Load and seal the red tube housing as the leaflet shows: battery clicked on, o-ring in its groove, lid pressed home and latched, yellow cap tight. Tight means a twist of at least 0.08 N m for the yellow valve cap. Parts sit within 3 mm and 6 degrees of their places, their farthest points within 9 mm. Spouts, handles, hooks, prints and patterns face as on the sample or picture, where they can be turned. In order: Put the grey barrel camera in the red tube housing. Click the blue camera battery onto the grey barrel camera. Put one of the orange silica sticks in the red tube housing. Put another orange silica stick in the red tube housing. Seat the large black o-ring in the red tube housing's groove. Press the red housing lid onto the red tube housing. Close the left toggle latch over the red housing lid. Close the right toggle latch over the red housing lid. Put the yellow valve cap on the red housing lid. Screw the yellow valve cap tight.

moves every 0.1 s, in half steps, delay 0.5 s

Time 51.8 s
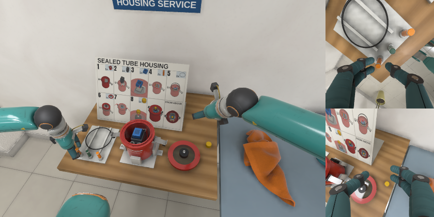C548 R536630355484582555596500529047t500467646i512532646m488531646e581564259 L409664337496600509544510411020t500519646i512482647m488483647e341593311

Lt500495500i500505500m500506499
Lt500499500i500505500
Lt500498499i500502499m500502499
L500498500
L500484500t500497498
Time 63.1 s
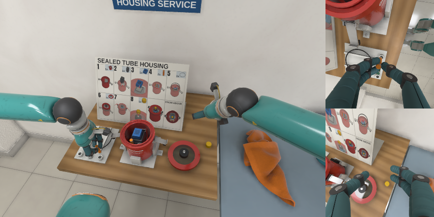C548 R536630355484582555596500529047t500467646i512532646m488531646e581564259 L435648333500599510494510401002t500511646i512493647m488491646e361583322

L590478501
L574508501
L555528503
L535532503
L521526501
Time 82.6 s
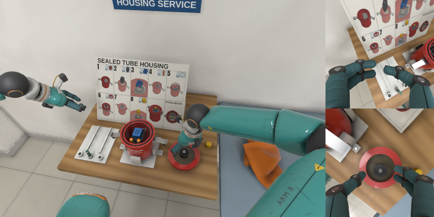C548 R517660337491599513583500555062t500460646i512539646m488539646e570569282 L416630368536582544578500437015t500516630i512485631m488485631e333571301

R498526501
R497530500t500505500
R500526500t500505500i500495500m500495500
R500522500t500505500i500495500m500495500
R500518500t500505500i500495500m500495500
Rt500505500i500495500m500495500
R500504500t500505500i500495500m500495500
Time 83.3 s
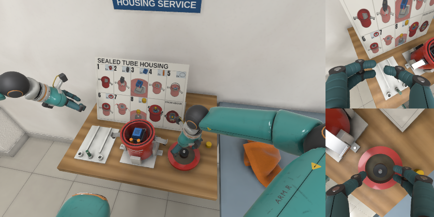C548 R517663337492599513583500556057t500463646i512537646m488536646e570570284 L416630368536582544578500437015t500516630i512485631m488485631e333571301

Rt500505500i500495500m500495500
Rt500506500i500495500m500495500
Rt500505500i500495500m500495500
Rt500505500i500495500m500495500
Rt500507498i500496499m500496499
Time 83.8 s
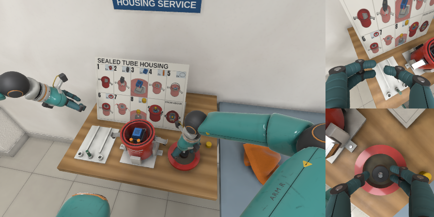C548 R517668337492599513583500556044t500469646i512530646m488530646e569573285 L416630368536582544578500437015t500516630i512485631m488485631e333571301

Rt500521491i500485495m500485495
Rt500533483i500475490m500475490
Rt500536480i500472488m500472488
Ri500471488m500471488
hold
R500498500t500534482
hold
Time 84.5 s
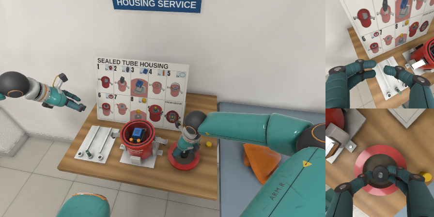C548 R517668337492599513583500556031t500477646i512524647m488524646e569573285 L416630368536582544578500437015t500516630i512485631m488485631e333571301

R501498502
hold
R500498500
hold
R502488499
R506470498
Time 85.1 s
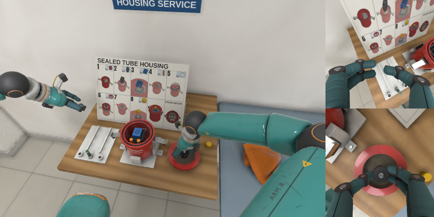C548 R517668337492599513583500556028t500479644i512524646m488524646e569573285 L416630368536582544578500437015t500516630i512485631m488485631e333571301

R515448496
R527428492e516462462
R533414490
R536406487
R525402490
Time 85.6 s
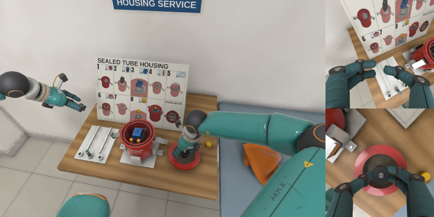C548 R518667337492599513583500556028t500479644i512524646m488524646e570573285 L416630368536582544578500437015t500516630i512485631m488485631e333571301

R505404496
R468422505
R428450515e461468541
R403476522
R396488522
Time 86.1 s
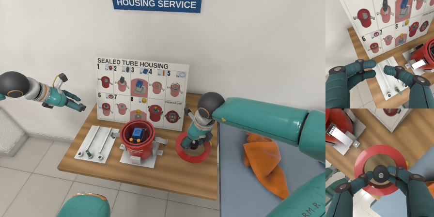C548 R525645335491599513583500556028t500479644i512524646m488524646e574564274 L416630368536582544578500437015t500516630i512485631m488485631e333571301

R398498521500498500500
R398500521
R399502520e427488559
R405502521
R415502518
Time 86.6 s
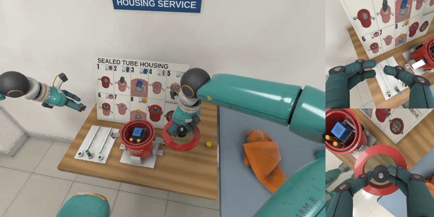C548 R510631338492599513583500556028t500479644i512524646m488524646e569556278 L416630368536582544578500437015t500516630i512485631m488485631e333571301

R430504514
R447504510
R465502507
R480500503
R491498502
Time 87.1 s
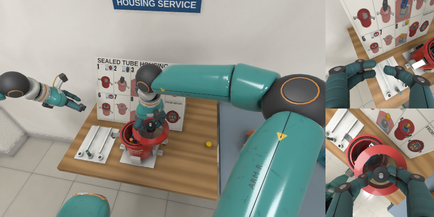C548 R483631344492599513582500557028t500479644i512524646m488524646e550554295 L415630368536582544578500437015t500516630i512485631m488485631e333571301

hold
hold
hold
hold
hold
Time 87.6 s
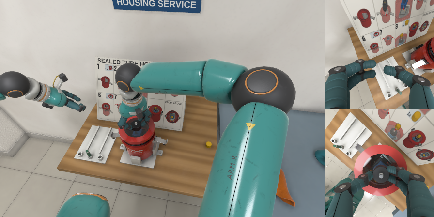C548 R472632346492599513582500557028t500479644i512524646m488524646e540555301 L416630368536582544578500437015t500516630i512485631m488485631e333571301

hold
R500510497500498497500
R499520496500496497500
R499522496500498497500
R500516500
R500510500
R500510500
R500508500
R500508500
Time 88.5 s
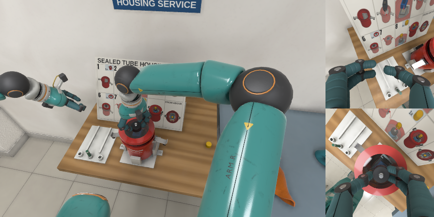C548 R472634346493599513582499558028t500479644i512524646m488524646e539556302 L416630368536582544578500437015t500516630i512485631m488485631e333571301

R500512500
R502516499
R502518499t500533483m500470487
R502522499
R502526499
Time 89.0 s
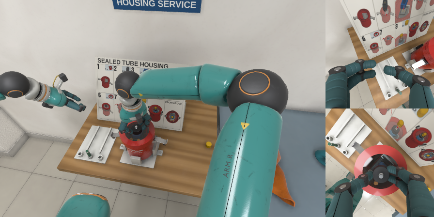C548 R472637346493599513582498558028t500479644i512524646m488524646e538557303 L416630368536582544578500437015t500516630i512485631m488485631e333571301

R502530499t500534482m500472489
R502532499
R502534499
R502538499
R503540500
hold
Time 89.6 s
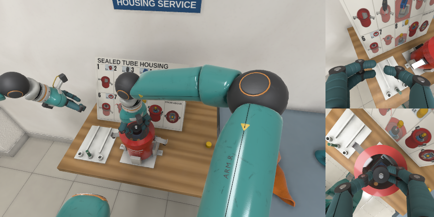C548 R472638346493599514582497558028t500479644i512524646m488524646e538558303 L416630368536582544578500437015t500516630i512485631m488485631e334571301

hold
R503530500e496508505
R503520500e497502502
R503510500
R503502500
R502496499
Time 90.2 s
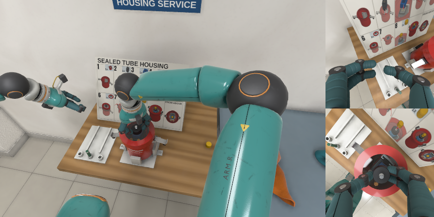C548 R472638346493599515582497558028t500479644i512524646m488524645e538558303 L416630368536582544578500437015t500516630i512485631m488485631e334571301

R502494499
hold
hold
hold
hold
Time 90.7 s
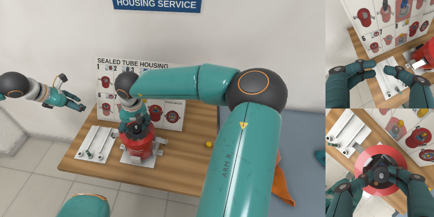C548 R472637346493599513582498558028t500479644i512524646m488524646e538557303 L415630368536582544578500437015t500516630i512485631m488485631e333572301

hold
R500500500t500519493i500485496m500485496
R500502500t500501500i500499500m500499500
Rt500499500i500501500m500501500
R502500499t500498500i500503500m500503500
R502488499t500497500i500503500m500503500
R500472500t500491500i500508500m500508500
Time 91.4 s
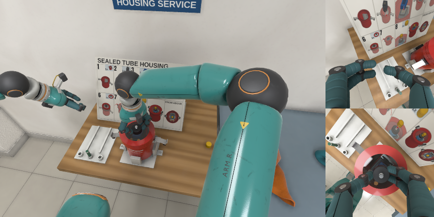C548 R472637346493599513582498558028t500479644i512524646m488524646e538557303 L416629368536582545578500437015t500516630i512485631m488485631e333571301

R500468500t500484500i500512500m500511500
R500474500t500487500i500509500
R500486500t500492500
Ri500502500
hold
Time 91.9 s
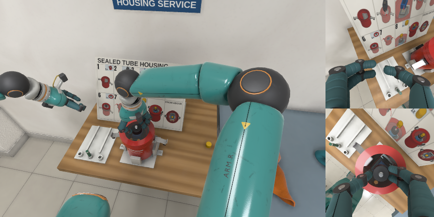C548 R472635346493599513582498558036t500475645i512528647m488528646e538556302 L416630368536582544578500437015t500516630i512485631m488485631e333571301

hold
hold
hold
R500502500
R500504500
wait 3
R504490499506490505500 L504502499503512500500t500508500i500492500m500492500
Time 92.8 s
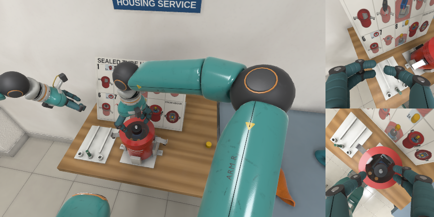C548 R472630346493599513582498558060t500461645i512538647m488538646e539554301 L416630368536582544578500437015t500516630i512485631m488485631e333571301

R516484501513480510500 L509504498506522498500t500516501i500483500m500483500
R541488501519472518500 L515506496508530497500t500520506i500478508m500478508
R564498504524464524500 L522508493509534498500t500517508
R586512507528460526500e620540422 L530510490509534498500t500510506
R597522508529458528500e614552412 L536512487508534497500
R595528508528460526500e598560414 L536514487508534497500
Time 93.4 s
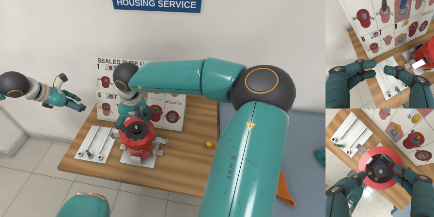C548 R472630346492599515580498560060t500461645i512538647m488538646e540554300 L416630368537582544576501434016t500517630i512484631m488484631e333572301

R590534509527462525500e577562423 L536516487508534497500
R577534508523468520500 L537520489509536498500
R566526510521472517500 L538518491510536497500
R546524504515478513500 L536526487508534497500
R530518502510484510500 L533528490508532497500
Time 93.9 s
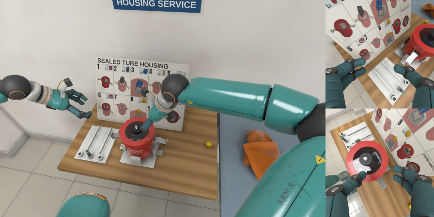C548 R492631347461587529554496584060t500461645i512538647m488538646e572566279 L424632366553577535550505414060t500539637i512462639m488462639e333576302

R514508502506492505500 L524524492506526498500
L516518495504518499500
L508510497503510500500
hold
hold
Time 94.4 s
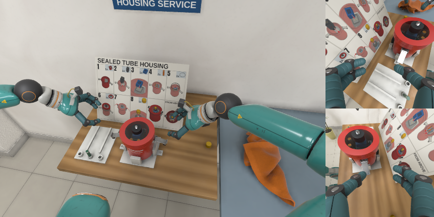C548 R509639349439573531533487594060t500461645i512538647m488538646e581578268 L434638362564573522521511403060t500539637i512462639m488462639e337583307

hold
hold
hold
hold
R498518501 L503518500e502502503
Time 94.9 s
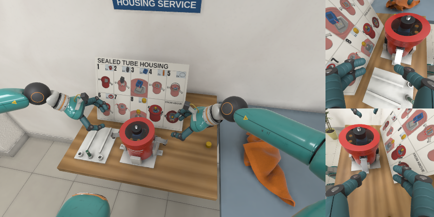C548 R510639349438572531531486594060t500461645i512538647m488538646e582578267 L437641361567572517509514401060t500539637i512462639m488462639e338586309

R496538501 L504538499e506512505
R496556501 L506556501e508524507
R494562502500498500500 L507560499e508528507
R493570501 L510568497499500498500e510532510
R491560502 L513556497
R482530503 L519524495
R472498504 L522492496
R481472502 L516468498
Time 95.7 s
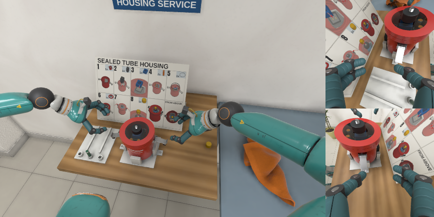C548 R509646349438572531531486594060t500461645i512538647m488538646e581581269 L438648361567572517509514401060t500539637i512462639m488462639e339588310

R493460501 L506460498
R491448502 L510448497
R481442502e496468501 L519444495t500503501
R470448503t500499501 L531450494
R465462507 L535464496t500507503
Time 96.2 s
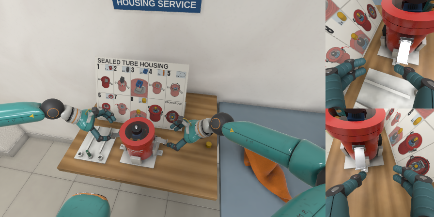C548 R505657350437572530530486594060t500461645i512538647m488538646e579586274 L442657360568572516509514401060t500539637i512462639m488462639e342593312

R481472508 L524472499500496500500
R487474503 L516474498
R487484500 L510486497t500500501
R488494501t500501500 L509496498t500498500
R490500503 L510500500
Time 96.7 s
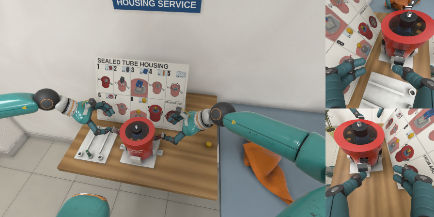C548 R503645350437572530529486595060t500461645i512538647m488538646e579580273 L444645359568572516508514401058t500537637i512462639m488462639e342588312

R487500503 L512500499t500499499
R485500504 L513500500
R484500505 L514498499
R482500506 L517498499
R481500508 L520496500t500502502
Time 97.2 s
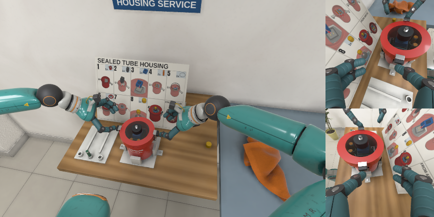C548 R499640350438572530530486594060t500461645i512538647m488538646e578578275 L448641359567572517510514401061t500540638i512462639m488462639e345585314

R479500509 L521496501t500504503
R478500507 L523496500
L524494502t500506504
Rt500501501 Lt500507505
R479500509 Lt500509505
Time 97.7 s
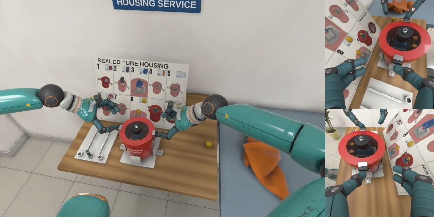C548 R498640350438573529528486595060t500461645i512538647m488538646e577578276 L449641358567573516509514401057t500536635i512462639m488462639e346585315

Rt500501502 Lt500509505
R482500509 L521496501t500510505
R495500506 L510496503t500511504
R508500504 L495496504t500511504
R518498501t500502501 L486496505
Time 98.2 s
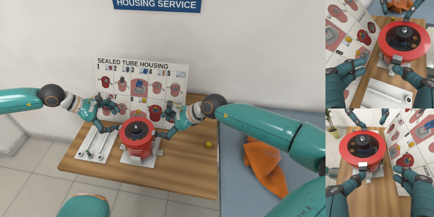C548 R497640350438573528527486595060t500460645i512538647m488538646e577578276 L449641358566573516508514401056t500535635i512462639m488462639e346585315

R523498497t500502500 L481498505t500507501
R516498498t500500499 L484498502t500498499
Lt500494498
Lt500494498
Lt500496498
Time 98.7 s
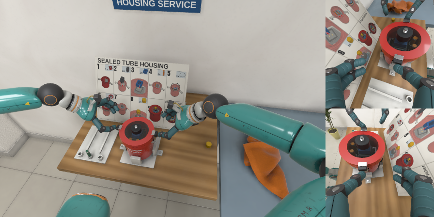C548 R499640351437572529528487595060t500461647i512538647m488538646e578578274 L448641359568572516509514401063t500542640i512462639m488462639e344586314

R502502499500500497500t500505500i500496500m500496500 L500500500500498500500e503492500
R503502498503502488500i500495500m500495500 L496498501497490500500e500482497
R509504498506502478500t500505500i500495500 L490494503496480501500
R526512498509504463500t500504499 L478490504492472503500
R546522497513506452500t500512497i500491498m500491498 L467480510492466503500
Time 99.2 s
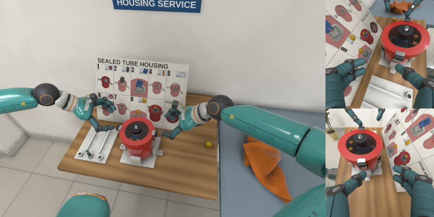C548 R501640350437572530530486594060t500461646i512538647m488538646e579578273 L446640359568572517510514401062t500541639i512462639m488462639e343585313

R566530500514504446500t500501500i500499500m500499500e492466499 L457474513492464503500
R581540500507500447500e492480503 L451474512490464503500
R590548501493494455500t500494501e495496509 L448474515490464503500
R594554503479488463500e492508519 L447476516490466503500
R589556504468482472500e486514528 L447478516492466503500
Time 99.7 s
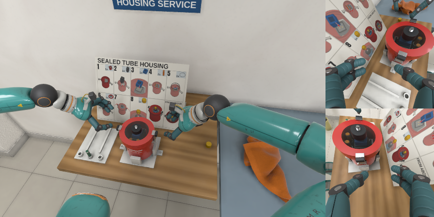C548 R504641350450580534528478593050t500466646i512533647m488533646e578573273 L443639360564573523523511403060t500540638i512462639m488462639e342581311

R579552504463480478500 L447478516492466503500
R565552503465482484500 L448490515491466502500
R550546502470486488500 L455498514491468502500
R537530502479490489500 L467498510494476502500
R524520502487492493500 L478498507497482502500
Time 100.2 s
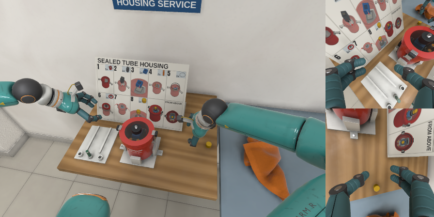C548 R527653350487594532512469594048t500467645i512532647m488532646e576570275 L430633364552578536553504415060t500540638i512462639m488462639e337574306

R513510500492496496500 L488500504
R503504500 L497500500498498501500
hold
hold
hold
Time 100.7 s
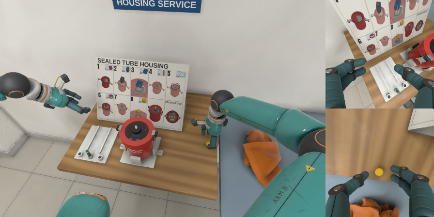C548 R543665350498600503495497600048t500466645i512532647m488532646e570576285 L417630368539581544575500434060t500540638i512462639m488462639e334571301

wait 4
R500498500
hold
hold
hold
R500510500t500505500i500495500m500495500
R500522500
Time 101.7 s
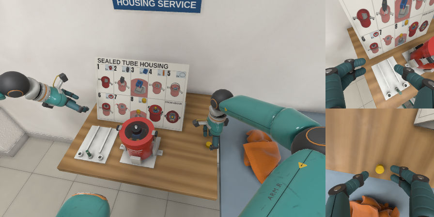C548 R545666350500600500493500600048t500466645i512532647m488532646e569577286 L416630368536582544577500437060t500540638i512462639m488462639e334570301

R500526500502500499500i500495500
R500522500t500505500i500495500m500496500
R500518500t500504500i500495500m500496500
R500516500t500504500i500495500m500496500
Rt500504500i500495500m500496500
Rt500504500i500495500m500496500
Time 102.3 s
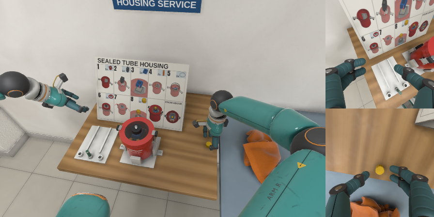C548 R545668350500600500494500600043t500469645i512529647m488529646e569578287 L416630368536582544577500437060t500540638i512462639m488462639e334570301

Rt500504500i500495500m500496500
Rt500504500i500495500m500496500
Rt500504500i500495500m500496500
Rt500504500i500495500m500496500
Rt500504500i500495500m500496500
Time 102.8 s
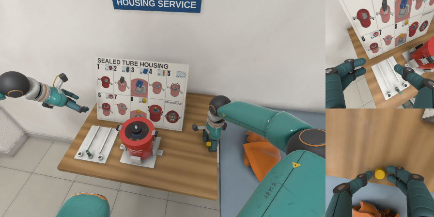C548 R545673350501600500493500600030t500476645i512522647m488523646e569580287 L416630368536582544577500437060t500540638i512462639m488462639e334570301

Rt500499500i500499500m500496500
R500498500t500499500m500496500
R492486499500498500500t500501500i500498499m500501500
R479470499500494500500t500509498i500493498m500497499
R455454497500490500500t500514495i500490496m500494497e491470505
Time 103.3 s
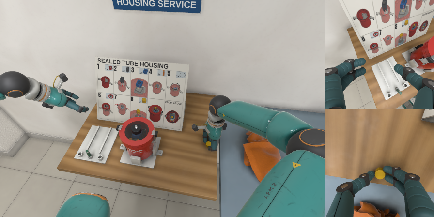C548 R545673350501600500493500600019t500481645i512516647m488518646e569580287 L416630368536582544577500437060t500540638i512462639m488462639e334570301

R436444496500486500500m500492497e485464509
R425438495500484500500i500489496m500491497
R421432496500484500500t500511496
R421428496498484501500 L500500500
R422428494498484501500t500512495i500489496m500491497
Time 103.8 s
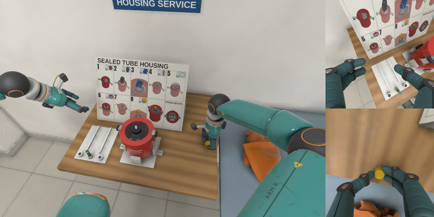C548 R543670350500600501491500600017t500481646i512514647m488516647e569579287 L416630368536582544577500437060t500540638i512462639m488462639e334570301

R424426496500484500500
R424426496500484500500e463464518
R422428494500484500500e458458517
R419432494500482500500
R415438495500480500500
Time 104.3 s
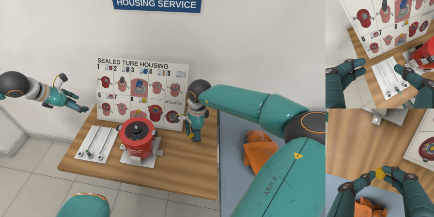C548 R521651349500600501476499597015t500483645i512514647m488515646e562568291 L416630368536582544577500437060t500540638i512462639m488462639e334570301

R412448495498480501500
R411466496498480501500
R414486496500480500500
R424502496500482500500e445496527
R439512497500486500500
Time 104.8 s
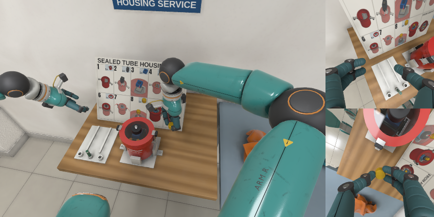C548 R502633347500600501463499593015t500483645i512514647m488515646e554560295 L416630368536582544577500437060t500540638i512462639m488462639e334570301

R458516497500492500500
R472510499501494502500
R486506498
hold
hold
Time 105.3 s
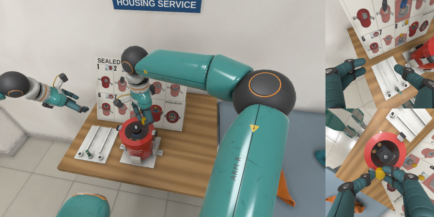C548 R479626346500600500446500584015t500483645i512514647m488515646e539556302 L416630368536582544577500437060t500540638i512462639m488462639e334570301

hold
hold
hold
hold
R500508503
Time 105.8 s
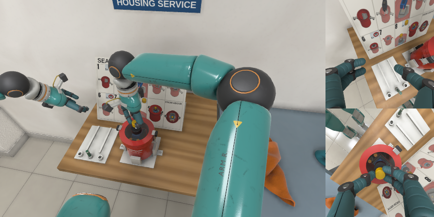C548 R472628346500600501442499582015t500483645i512514647m488515646e534558305 L416630368536582544577500437060t500540638i512462639m488462639e334571301

R501516504
R500518503
R500512503
R500510500
R500510500
Rt500513495i500488496m500491497
Rt500515494i500487495m500490496
Ri500486495
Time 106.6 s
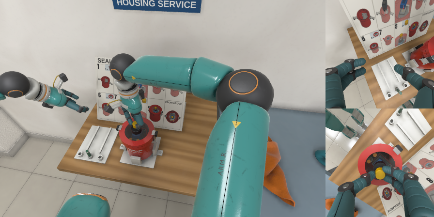C548 R473631346500600500442499582015t500483645i512514647m488515646e534559305 L416630368536582544577500437060t500540638i512462639m488462639e334571301

hold
hold
R501504502499548498500
R501504502499596498500e488480494
R501504502499614498500
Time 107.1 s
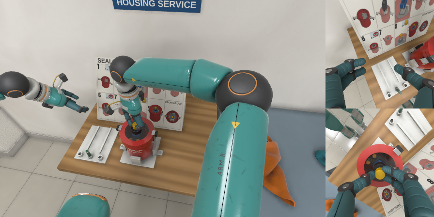C548 R472632346499600501442499582014t500483645i512513646m488514646e534560305 L416630368536582544577500437060t500540638i512462639m488462639e334571301

R500504500500616500500
R500504500500616500500e488478494
R500504500498616501500
R500504500497616500500
R500504500499618498500e482476493
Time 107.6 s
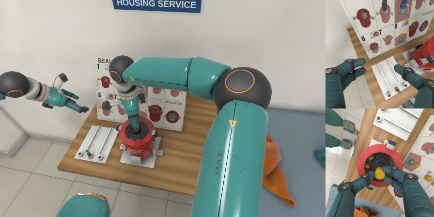C548 R472632346500600501483499598014t500483645i512513646m488514645e533558305 L416630368536582544577500437060t500540638i512462639m488462639e334570301

R500504500500618500500
R500504500500616500500e481476492
R500504500498616501500
R500504500498616501500e475474491
R500504500497616500500
